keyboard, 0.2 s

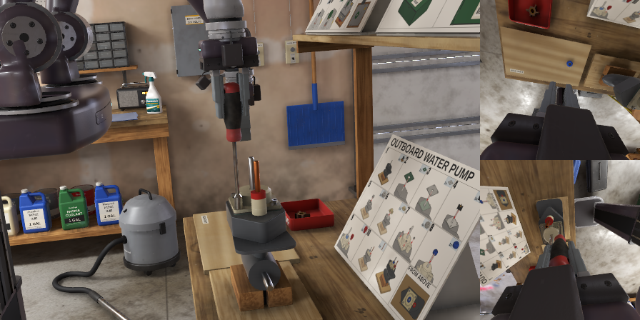R -24 142 984, -1 100 0, -98 -1 -21, 32. L -9 249 1307, 1 100 0, 14 0 -99, 19. Base. Camera 533, -2 23 97, 100 7 0

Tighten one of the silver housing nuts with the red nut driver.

R> d1 e24 x10
